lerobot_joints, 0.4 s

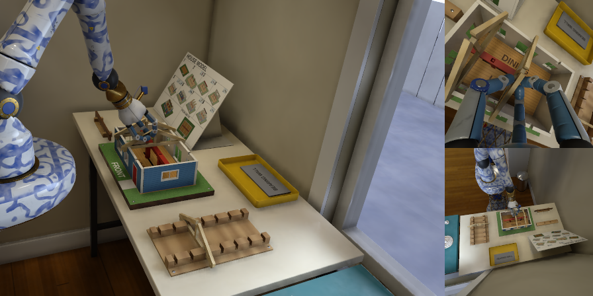R joints -26 31 8 130 53 -24 61, 498 199 127, 58 6 -81, 7 -100 -2, 10, tips 0 -18 146, 8 7 145, -9 7 144. Torso joints 576. Base. Camera 43 -1010 764, 47 76 -46, 88 -46 13
{"j1.pos": -25.7, "j2.pos": 31.5, "j3.pos": 7.6, "j4.pos": 129.9, "j5.pos": 52.9, "j6.pos": -23.6, "j7.pos": 61.4, "grip.pos": 7, "thumb_x.pos": 0.0, "thumb_y.pos": -17.6, "thumb_z.pos": 146.1, "index_x.pos": 7.8, "index_y.pos": 7.4, "index_z.pos": 144.6, "middle_x.pos": -9.2, "middle_y.pos": 6.6, "middle_z.pos": 143.9, "t1.pos": 576.1, "forward.pos": 0.0, "left.pos": 0.0, "turn_left.pos": 0.0}

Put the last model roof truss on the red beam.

{"j1.pos": -26.6, "j2.pos": 29.9, "j3.pos": 6.5, "j4.pos": 130.0, "j5.pos": 55.1, "j6.pos": -22.2, "j7.pos": 59.4, "grip.pos": 18, "thumb_x.pos": 0.0, "thumb_y.pos": -21.7, "thumb_z.pos": 146.1, "index_x.pos": 18.2, "index_y.pos": 10.8, "index_z.pos": 146.2, "middle_x.pos": -17.9, "middle_y.pos": 10.1, "middle_z.pos": 146.3, "t1.pos": 576.2, "forward.pos": 0.0, "left.pos": -0.1, "turn_left.pos": 0.0}
